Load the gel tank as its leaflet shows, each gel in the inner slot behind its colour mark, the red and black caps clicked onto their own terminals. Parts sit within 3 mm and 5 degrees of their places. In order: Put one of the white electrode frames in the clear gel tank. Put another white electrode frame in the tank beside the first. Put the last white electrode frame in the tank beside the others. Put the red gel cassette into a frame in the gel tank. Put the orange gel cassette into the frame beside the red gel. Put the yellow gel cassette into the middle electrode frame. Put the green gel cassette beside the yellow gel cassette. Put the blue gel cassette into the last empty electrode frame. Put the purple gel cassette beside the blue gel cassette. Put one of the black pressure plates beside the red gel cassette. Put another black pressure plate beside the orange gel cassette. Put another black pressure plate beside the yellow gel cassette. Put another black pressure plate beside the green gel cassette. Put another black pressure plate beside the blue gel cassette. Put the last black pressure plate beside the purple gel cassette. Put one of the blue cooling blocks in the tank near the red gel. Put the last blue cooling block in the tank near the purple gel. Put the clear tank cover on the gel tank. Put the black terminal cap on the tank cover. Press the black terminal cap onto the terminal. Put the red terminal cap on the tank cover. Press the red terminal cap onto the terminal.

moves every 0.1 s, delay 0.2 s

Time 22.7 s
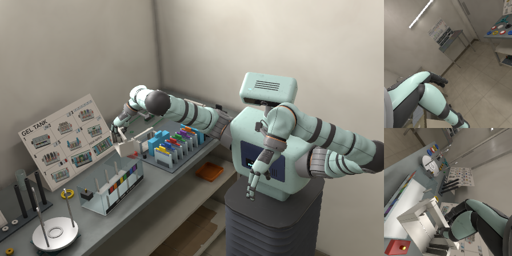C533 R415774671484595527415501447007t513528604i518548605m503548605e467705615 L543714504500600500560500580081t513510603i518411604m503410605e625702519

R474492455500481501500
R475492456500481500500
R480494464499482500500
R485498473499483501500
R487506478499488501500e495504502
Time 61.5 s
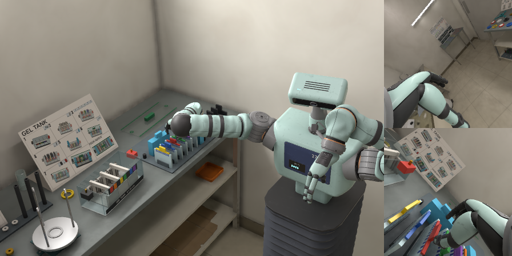C533 R469804710486599510420483558028t513511605i513567605m505537563e486738628 L581714499500600500562500578081t513510603i518411604m503410605e663702512

R502506500t500505500i500495500
R501502500500500501500t500505500i500495500
R501500500t500505500i500495500
Rt500499500i500495500
R501499500t500503499i500496499m500500499
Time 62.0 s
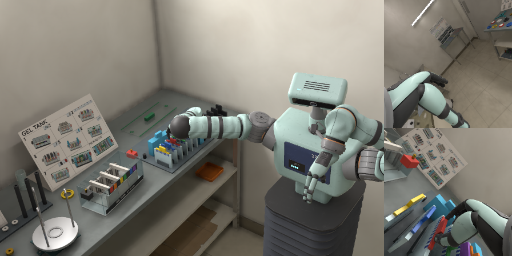C533 R470809710486598510421482558022t513515605i513563605m505537563e486741629 L581714499500600500562500578081t513510603i518411604m503410605e663702512

Rt501507499i501493499m500500498
R501497500t501512498i501490498m500500497
R502486500
R502473500t500512498i501489498m500500497
R501460500
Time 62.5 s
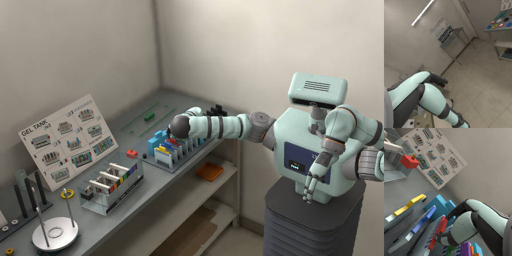C533 R470809710486598510421482558020t513516604i513561605m505537561e486741629 L581714499500600500562500578081t513510603i518411604m503410605e663702512

R499452498m500500497
R493450492
R486454485
R476464477500499500500t501511498m500500498
R469475470500498500500
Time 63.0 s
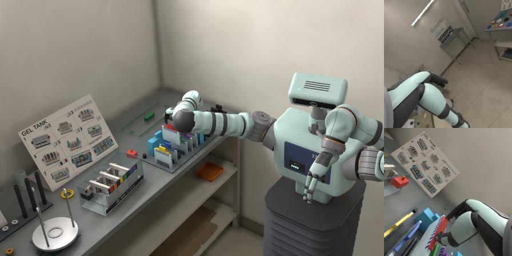C533 R467785707486598510421483558020t512517604i513561605m505537557e489731623 L581713499500600500562500578081t513510603i518411604m503410605e663702512

R465484466500498500500
R464491465500498500500m500500498
R464493465500498501500
R464493465500498501500
R464492465500498500500
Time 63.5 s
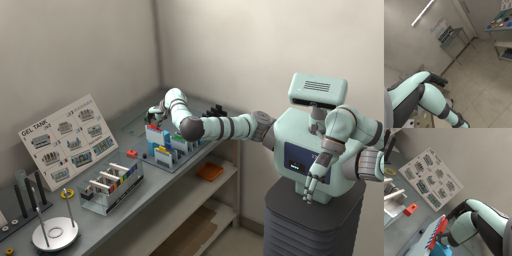C533 R449775688486599510419483556020t512517604i513561605m505537554e496729606 L581714499500600500562500578081t513510603i518411604m503410605e663702512

R464492464499498500500m500501499
R464492464499498501500
R463492465500498501500
R463493465500498501500
R464493464500498501500
